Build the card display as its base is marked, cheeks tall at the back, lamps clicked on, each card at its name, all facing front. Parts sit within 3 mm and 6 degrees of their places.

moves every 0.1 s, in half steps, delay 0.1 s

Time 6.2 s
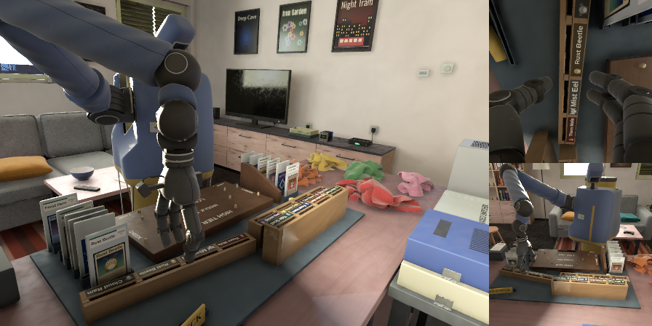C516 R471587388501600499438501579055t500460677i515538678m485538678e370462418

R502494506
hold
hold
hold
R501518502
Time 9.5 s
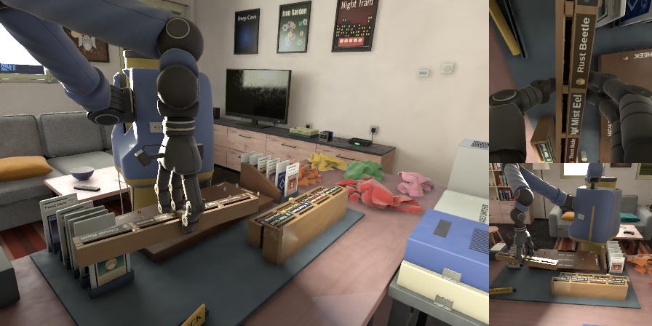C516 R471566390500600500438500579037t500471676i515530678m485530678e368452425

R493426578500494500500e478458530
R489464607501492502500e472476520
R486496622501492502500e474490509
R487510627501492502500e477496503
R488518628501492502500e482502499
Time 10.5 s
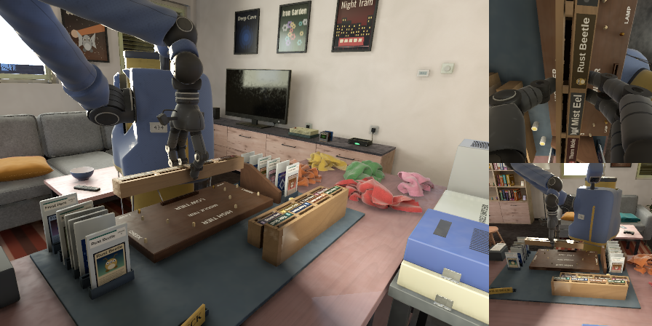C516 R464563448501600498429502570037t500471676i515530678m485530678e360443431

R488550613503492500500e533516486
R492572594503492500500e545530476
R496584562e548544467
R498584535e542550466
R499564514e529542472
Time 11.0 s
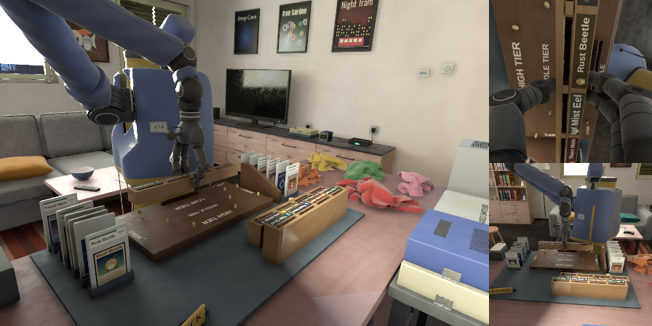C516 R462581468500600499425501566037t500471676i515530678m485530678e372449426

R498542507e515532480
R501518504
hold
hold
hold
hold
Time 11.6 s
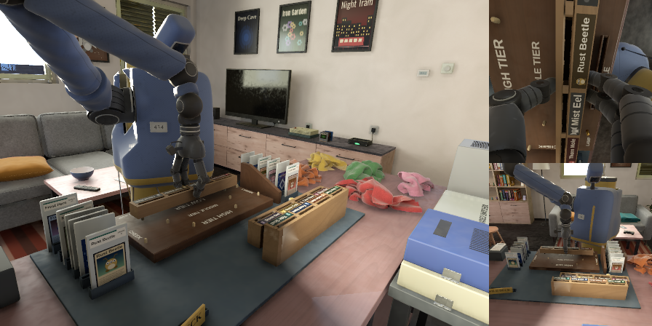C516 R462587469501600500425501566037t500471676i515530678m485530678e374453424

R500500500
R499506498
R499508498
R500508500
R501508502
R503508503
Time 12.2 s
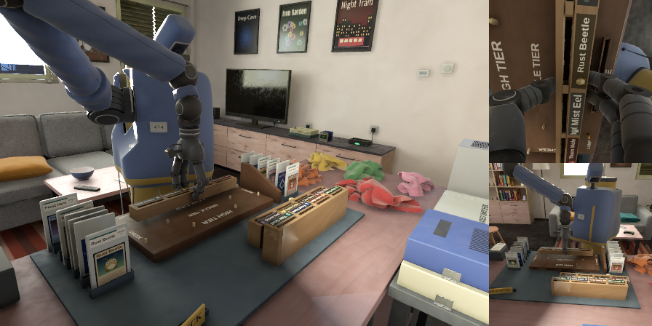C516 R462590468501600500425501566037t500471676i515530678m485530678e375455422

R503508503
R501510502
R501508502
R501504502
hold
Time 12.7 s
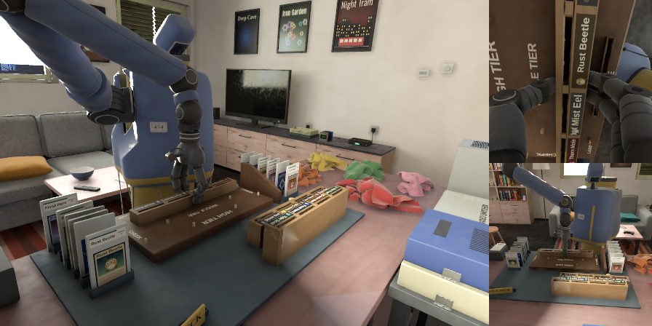C516 R462593468501600500425501566037t500471676i515530678m485530678e376457421

hold
R501500502t500519493i500484495m500483495
Rt500502500i500498500m500498500
Rt500499500i500501500m500501500
Rt500498500i500502500m500502500
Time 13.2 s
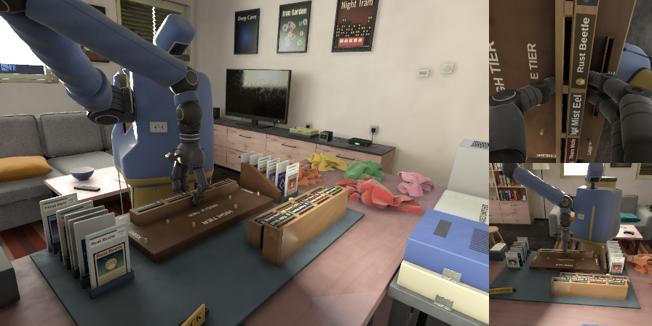C516 R462593468501600500425500566040t500469676i515531678m485531678e376457421

Rt500497500i500503500m500503500
hold
Rt500498500i500502500m500502500
Rt500498500m500501500
Rt500498500
R501496502t500498500
hold
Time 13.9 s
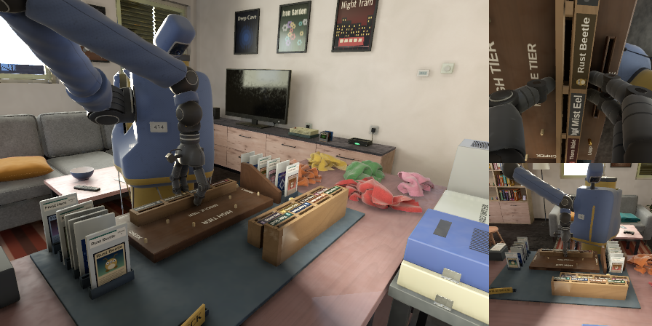C516 R462593468501600500425501566048t500465676i515535678m485535678e376457421

Rt500499500
hold
hold
R501478502
R503456503t500496500i500503500m500503500e478472518
R507432502e473458527
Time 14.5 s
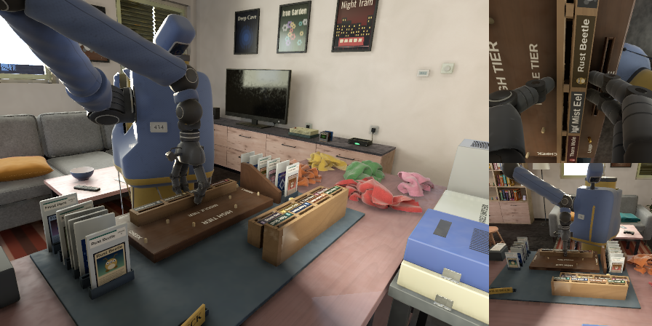C516 R462589468501600500425501566050t500463676i515536678m485535678e374454423

R513418500m500503500e473456530
R541414490e494458531
R575422481
R604444472
R617466467
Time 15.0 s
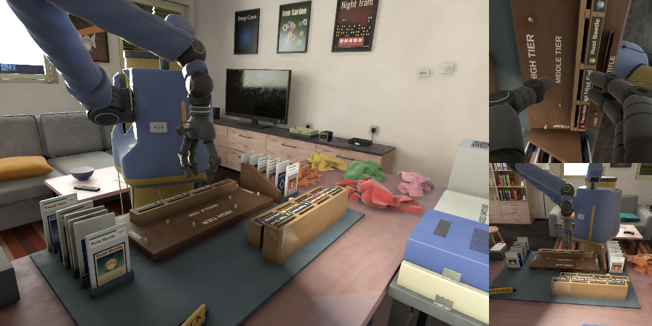C516 R476570464501600500425501566056t500460676i515538678m485538678e378444431

R623478465e594496517
R623480465
R622480466
R622482466
R622482466e599506530
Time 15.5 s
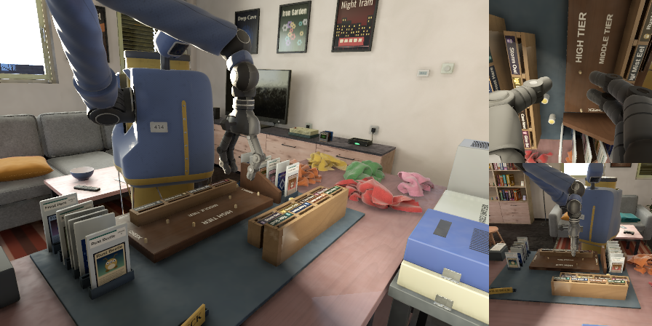C516 R507565454500600501425499566056t500460676i515538678m485538678e403444436

R623482465
R623480465496500498500
R622482466
R622488466
R616500468
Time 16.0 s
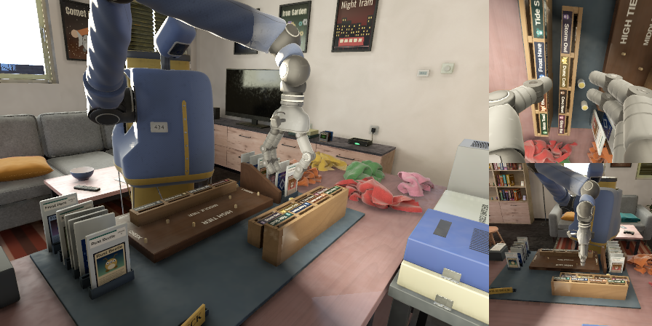C516 R539560445500600500425500566056t500460676i515538678m485538678e430447447

R591528475
R560552482e564544512
R531556490
R510542497
R500522500
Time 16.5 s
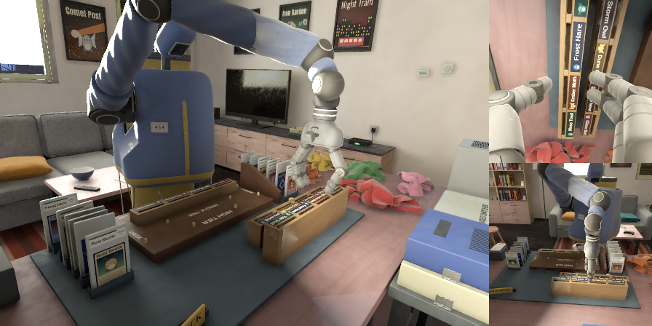C516 R554571440500600500425500566056t500460676i515538678m485538678e445456450

hold
hold
hold
hold
R498500501
R497500503
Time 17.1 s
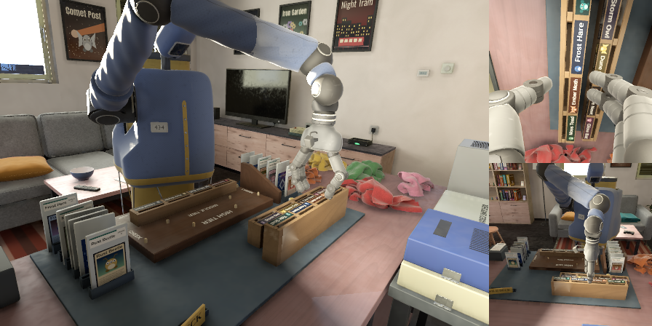C516 R554572440500600499425501566056t500460676i515538678m485538678e444456449

R497500503
hold
hold
hold
R500518500
R499538498501500502500
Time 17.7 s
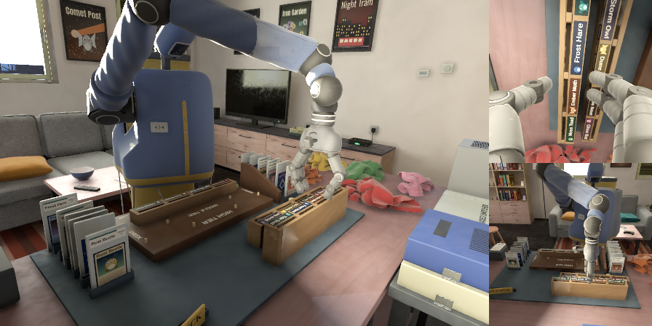C516 R553573440500600499425501566056t500460676i515538678m485538678e444457449

R499550498
R499546498
R498538501
R500530503
R500518503
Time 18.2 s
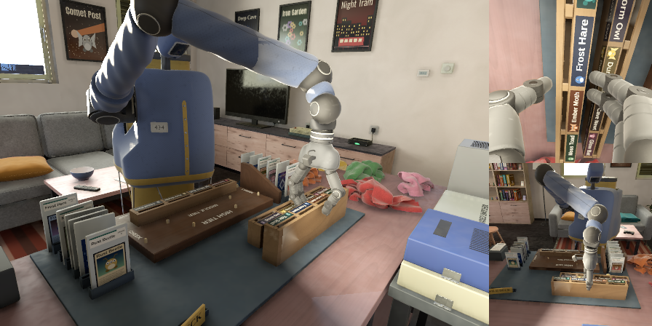C516 R553585440500600500425500566056t500460676i515538678m485538678e446464445

hold
hold
Rt500503500i500496500m500496500
Rt500511500i500488500m500488500
hold
Rt500507500i500499500m500499500
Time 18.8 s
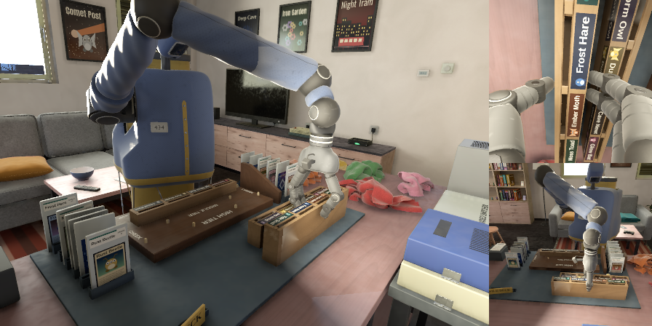C516 R553586440500600500425500566041t500467676i515531678m485531678e446464445

Rt500507498i500494498m500494498
Rt500521492i500483494m500484494
Rt500532486i500473490m500473490
Rt500532486i500473491m500473491
Rt500533486i500471491m500472491
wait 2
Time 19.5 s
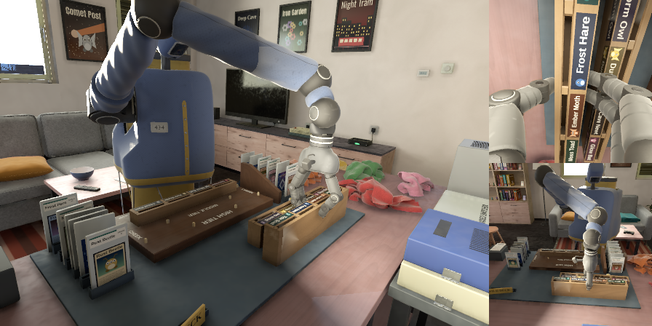C516 R553586440500600500425500566037t500470675i515529678m485529677e446464445

Ri500472490
hold
R502496499
R511496491
R522496480
R528494477
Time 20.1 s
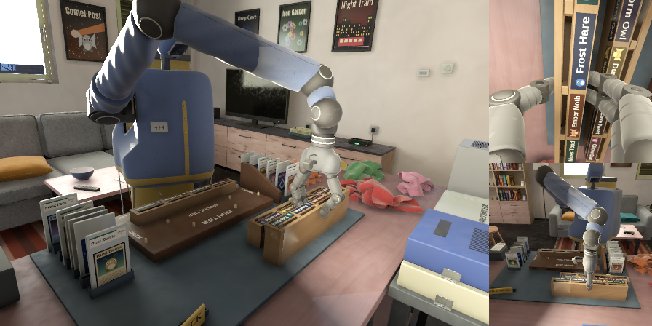C516 R555586438499600500425499566037t500470675i515530678m485530677e449465446

R526494479499502498500
R516494487
hold
hold
hold
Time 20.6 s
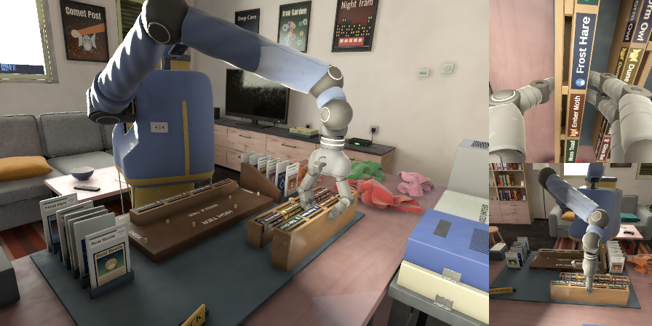C516 R559586434499600500426499567037t500470675i515529678m485529678e451467447

hold
hold
R500492503
hold
R500492503
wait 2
Rt500517494i500485496m500485496
Rt500499500i500499500m500499500
Rt500499500i500501500m500501500
R500492503t500498500i500503500m500503500
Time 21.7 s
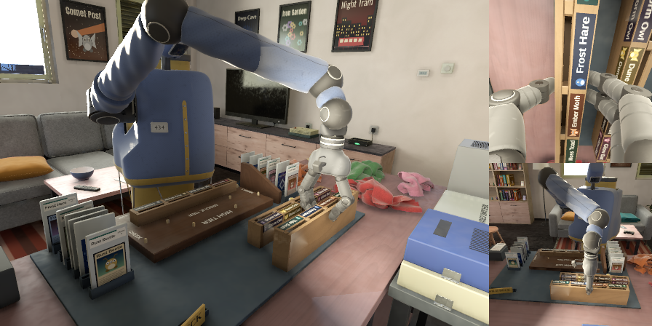C516 R559585435500600500426500567040t500467676i515530678m485530678e451467447

Rt500498500i500504500m500504500
hold
hold
hold
R498498501i500501500m500501500
Rt500499500m500501500
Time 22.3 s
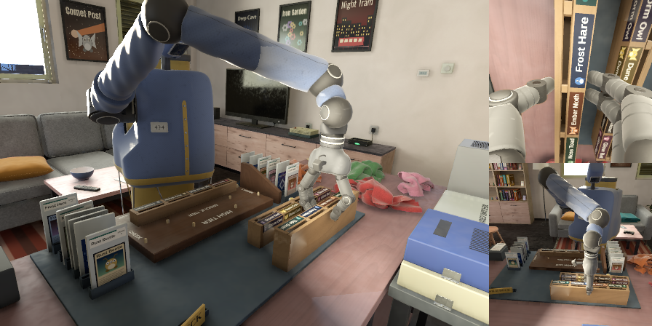C516 R559585435500600500426500567048t500464676i515535678m485535678e451467448

Rt500498501i500501500
Rm500501500
R501498502
hold
hold
R498496501
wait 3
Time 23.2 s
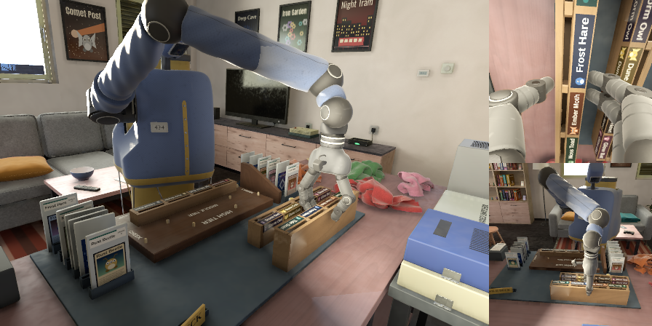C516 R559585435500600500426500567050t500463677i515535678m485535678e451467448

R500500503
hold
R498500501
hold
hold
R500476503
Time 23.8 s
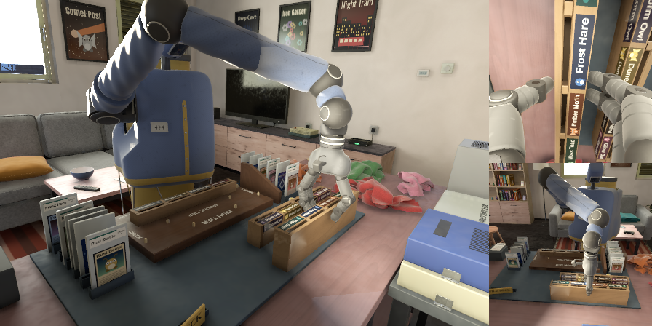C516 R559585434500600500426500567050t500463677i515535678m485535678e451467447

R500452503t500497500i500503500m500503500
R500428503500502500500
R498420504500506500500e495462525
R496420508500522500500
R494430512500538500500
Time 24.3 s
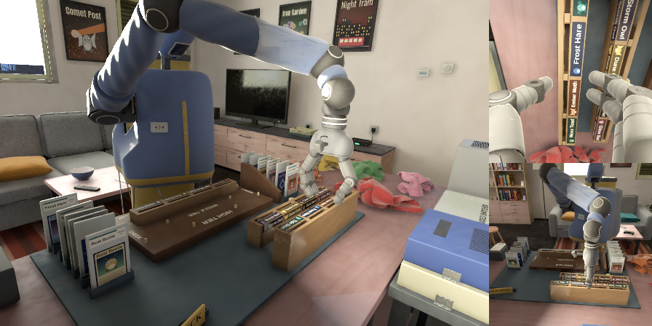C516 R558569435500600500431500572055t500461677i515538678m485538678e449458452

R491458518500558500500
R488484520500572500500
R486498521500578500500e494516479
R486500521500578500500e494502492
R486500524500578500500e495498497
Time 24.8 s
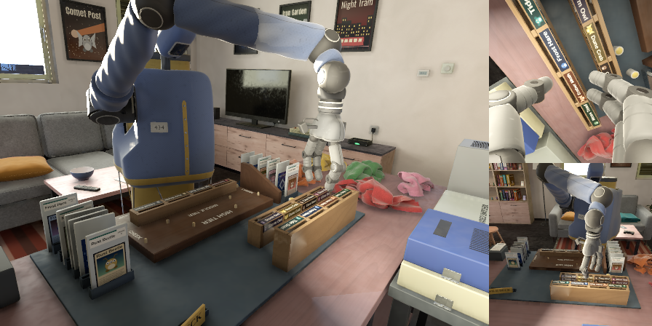C516 R556564440501600500485500599055t500460677i515538678m485538678e445458448

R486500521500580500500e493498495
R486500521501580502500e493500495
R486500521500580500500e493498495
R488502523500580500500e493498495
R488500523502580499500e492496496
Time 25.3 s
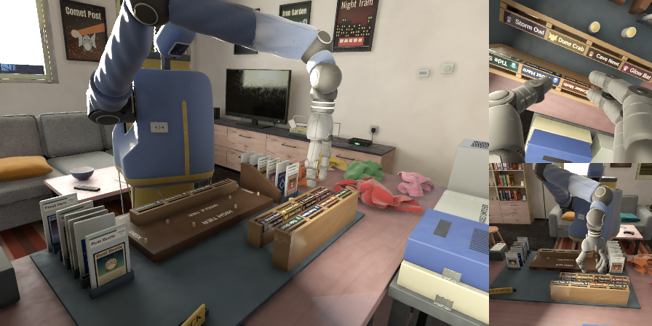C516 R552564445500600499554500584055t500460677i515538678m485538678e442456447

R488500523502578499500e492504491
R486500521500578500500e493500495
R486500521500580500500e495504491
R488500523500580500500e493502495
R486502524502580499500e492502493
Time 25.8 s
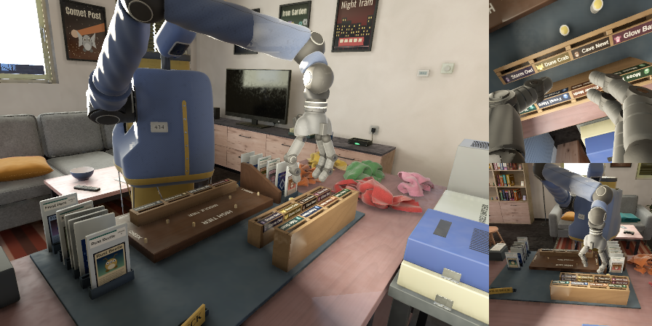C516 R549565450501600499596500528055t500460677i515538678m485538678e439456446

R488500523502580499500e494504492
R486498521501580502500e495498497
R486502521501578502500e495506491
R488508523500574500500e495520481
R488518520500570500500e497534471
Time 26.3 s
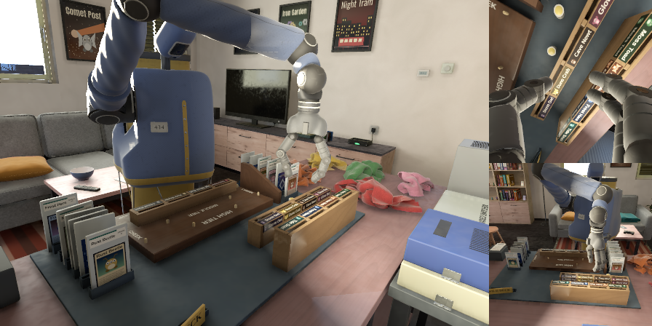C516 R546566456501600499591499459055t500460677i515538678m485538678e437456444

R491538515500556500500e504544471
R494558512500538500500e509552470
R498562510500520500500e510546477
R501544504e509532485
R500522503500502500500e505516493
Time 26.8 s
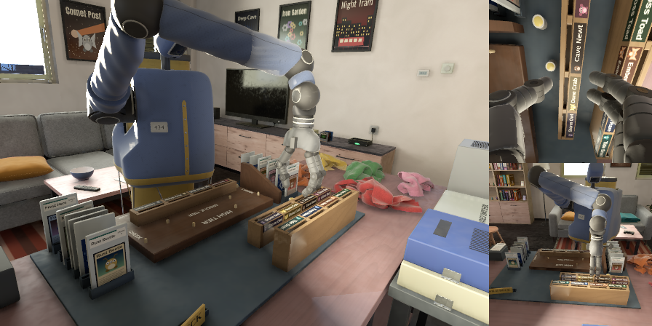C516 R544578458501600500574499433055t500460677i515538678m485538678e439466438

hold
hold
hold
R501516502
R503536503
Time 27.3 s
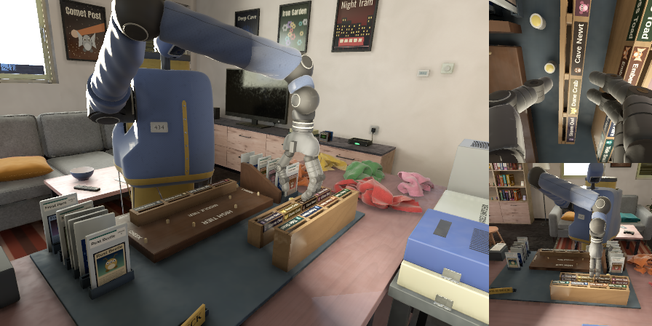C516 R544580458501600500574499433055t500460677i515538678m485538678e439467437

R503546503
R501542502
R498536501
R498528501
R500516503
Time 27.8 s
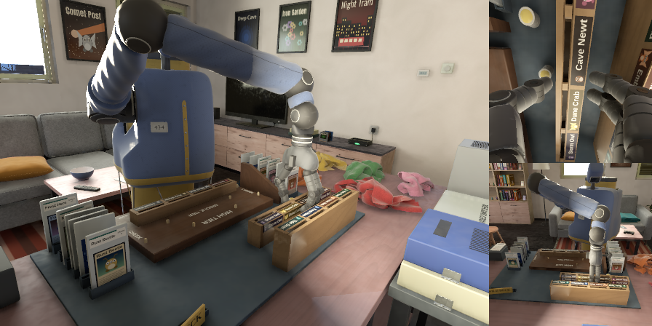C516 R544591458501600500574499433055t500460677i515538678m485538678e441474435

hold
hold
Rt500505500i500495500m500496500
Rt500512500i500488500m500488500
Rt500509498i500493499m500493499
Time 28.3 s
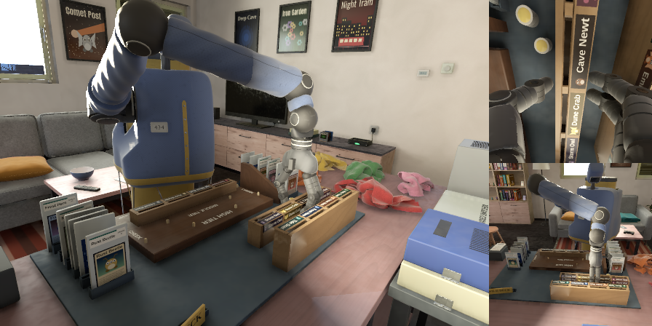C516 R545592458501600500574499433047t500465677i515534678m485535678e441475434

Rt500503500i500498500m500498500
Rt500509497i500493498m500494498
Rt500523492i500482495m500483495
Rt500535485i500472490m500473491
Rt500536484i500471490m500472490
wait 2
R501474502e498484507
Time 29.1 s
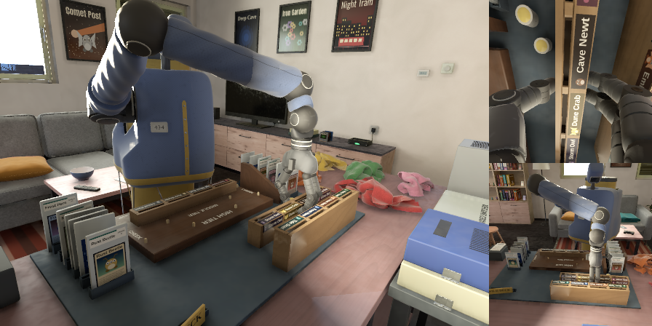C516 R544592458501600500574499433037t500470676i515530678m485530677e441475434

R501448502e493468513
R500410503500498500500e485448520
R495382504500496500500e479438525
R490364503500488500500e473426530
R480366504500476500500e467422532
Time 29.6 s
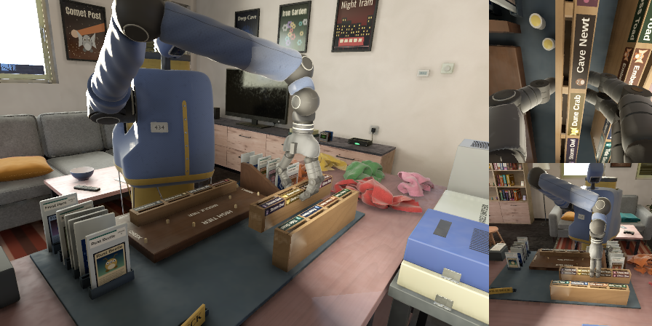C516 R544570458501600500576499436037t500470676i515530678m485530677e436461440

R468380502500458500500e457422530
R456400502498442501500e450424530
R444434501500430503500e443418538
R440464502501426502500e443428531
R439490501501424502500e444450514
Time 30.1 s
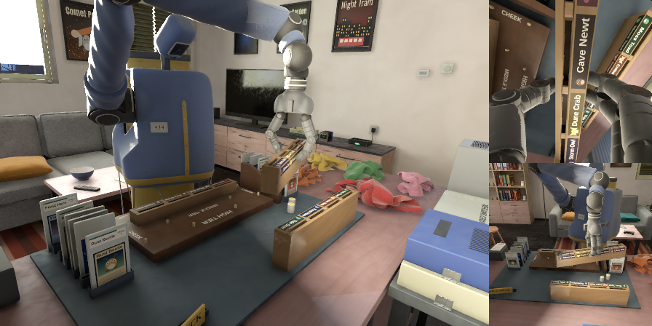C516 R532549458501600500598499482037t500470676i515530678m485530677e422440448

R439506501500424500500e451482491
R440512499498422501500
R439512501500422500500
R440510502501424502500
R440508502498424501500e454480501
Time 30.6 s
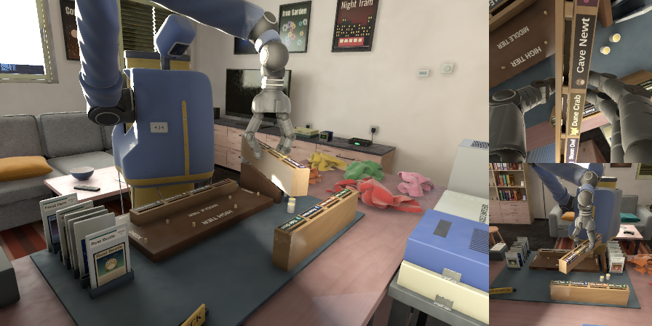C516 R517553458501600500590499544037t500470676i515530678m485530677e408435446

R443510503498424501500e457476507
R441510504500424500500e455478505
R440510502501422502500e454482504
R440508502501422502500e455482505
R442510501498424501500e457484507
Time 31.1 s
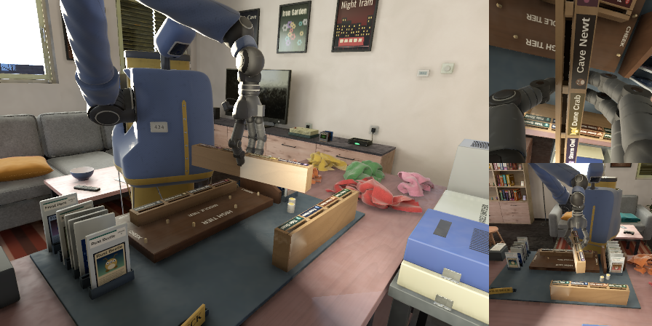C516 R502557458501600500541500591037t500470676i515530678m485530677e395430447

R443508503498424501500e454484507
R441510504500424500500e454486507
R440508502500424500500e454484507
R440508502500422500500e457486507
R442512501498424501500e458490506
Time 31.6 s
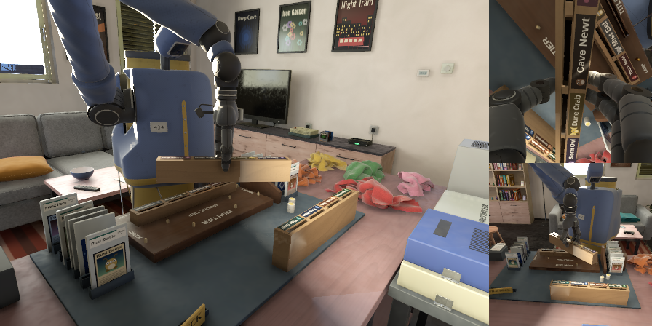C516 R486561458501600499473501596037t500470676i515530678m485530677e383425449

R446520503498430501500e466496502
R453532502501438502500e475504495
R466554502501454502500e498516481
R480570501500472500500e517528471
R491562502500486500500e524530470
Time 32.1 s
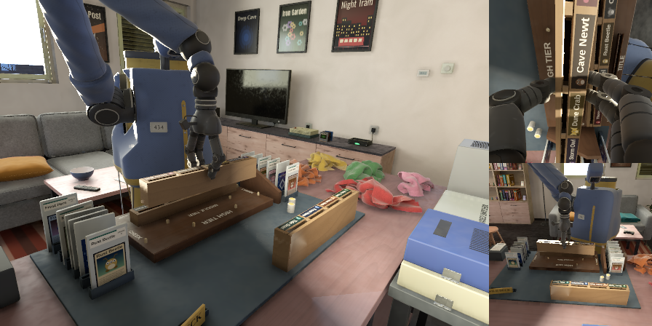C516 R474571458501600499427501569037t500470676i515530678m485530677e379427447

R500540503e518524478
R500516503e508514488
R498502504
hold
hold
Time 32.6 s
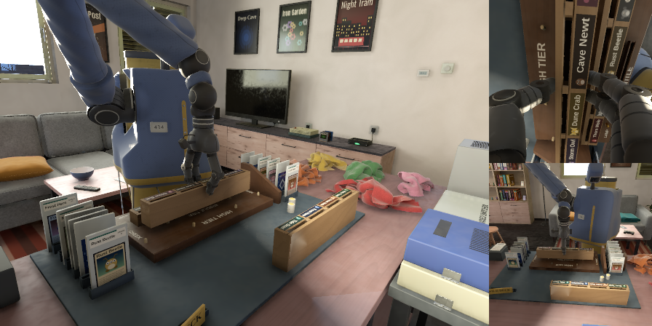C516 R473580458501600500425501566037t500470676i515530678m485530677e382430444

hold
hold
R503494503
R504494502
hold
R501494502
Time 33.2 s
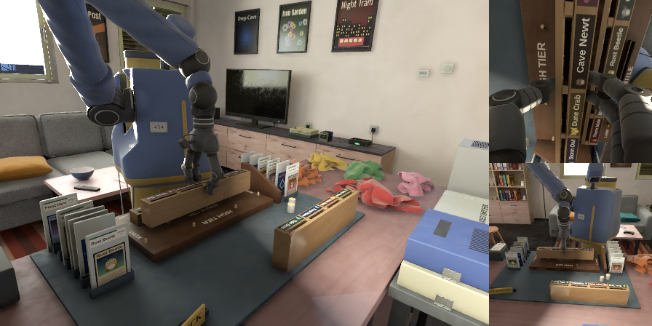C516 R474580457501600500425501566037t500470676i515530678m485530677e382430444

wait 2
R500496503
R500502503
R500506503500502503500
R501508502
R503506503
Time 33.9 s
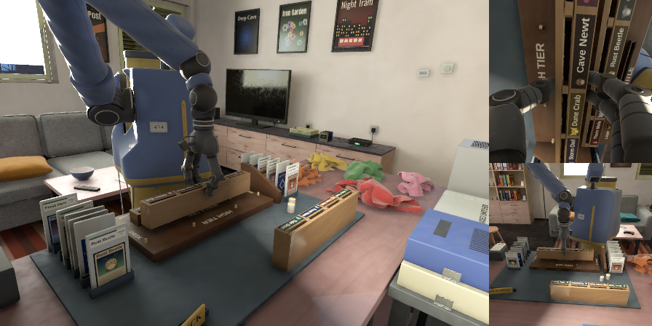C516 R473582457500600500425500566037t500470676i515530678m485530677e384431443

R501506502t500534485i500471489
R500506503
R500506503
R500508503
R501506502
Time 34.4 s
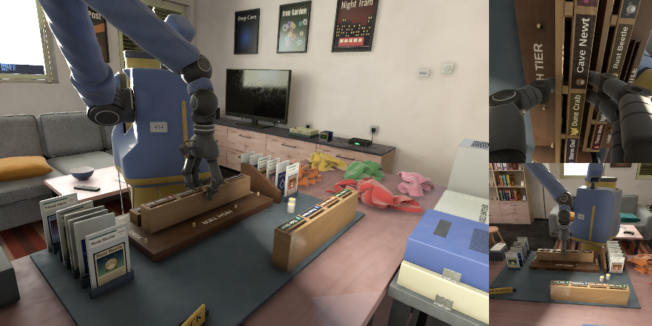C516 R473585458500600500425500566037t500470676i515530678m485530677e385433441

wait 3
R500498503t500518494i500485495m500486496
Rt500501500i500499500m500499500
Rt500499500i500501500m500501500
Rt500498500i500503500m500503500
Rt500497500i500504500m500504500
hold
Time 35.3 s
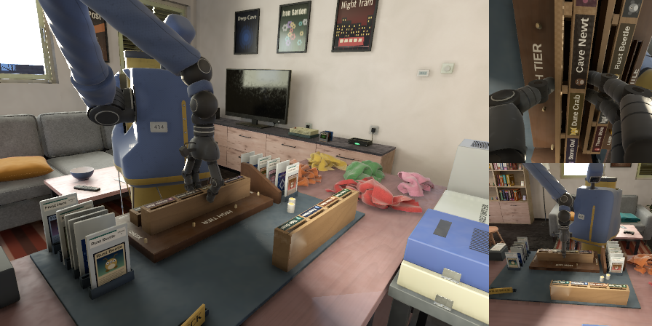C516 R473585458500600500425500566043t500467676i515532678m485532678e386433441

Rm500502500
Rt500499500
Rt500498500i500501500
R501498502m500501500
hold
R503498500
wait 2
